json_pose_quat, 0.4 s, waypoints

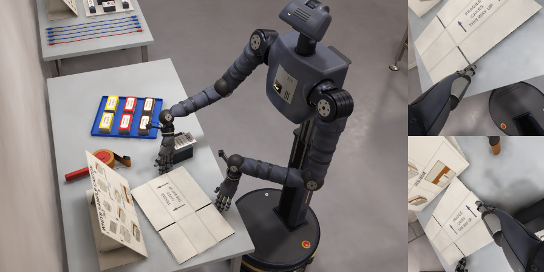R 541 -174 104, 1 96 -27, 37 -25 -90, 29, tips 56 104 74, 26 141 100, 5 154 101, -17 145 97, -40 124 84. L 343 54 55, -56 -5 -83, -82 -8 56, 28, tips 55 -104 75, 26 -141 100, 3 -152 103, -17 -145 98, -39 -122 87. Base. Camera 1073 1051 1648, -35 -61 -71, -88 47 2
{"right": {"position": [0.541, -0.174, 0.104], "rotation": [0.594, -0.783, -0.147, -0.115], "gripper": 0.029, "thumb": [0.056, 0.104, 0.074], "index": [0.026, 0.141, 0.100], "middle": [0.005, 0.154, 0.101], "ring": [-0.017, 0.145, 0.097], "little": [-0.040, 0.124, 0.084]}, "left": {"position": [0.343, 0.054, 0.055], "rotation": [0.216, 0.707, -0.644, -0.199], "gripper": 0.028, "thumb": [0.055, -0.104, 0.075], "index": [0.026, -0.141, 0.100], "middle": [0.003, -0.152, 0.103], "ring": [-0.017, -0.145, 0.098], "little": [-0.039, -0.122, 0.087]}, "base": [0.000, 0.000, 0.000]}

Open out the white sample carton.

{"right": {"position": [0.540, -0.168, 0.102], "rotation": [0.598, -0.781, -0.138, -0.116], "gripper": 0.028, "thumb": [0.056, 0.104, 0.075], "index": [0.027, 0.143, 0.097], "middle": [0.004, 0.153, 0.103], "ring": [-0.018, 0.144, 0.098], "little": [-0.041, 0.122, 0.085]}, "left": {"position": [0.343, 0.056, 0.049], "rotation": [0.234, 0.699, -0.641, -0.215], "gripper": 0.029, "thumb": [0.056, -0.104, 0.075], "index": [0.027, -0.143, 0.097], "middle": [0.007, -0.156, 0.099], "little": [-0.041, -0.124, 0.084]}}
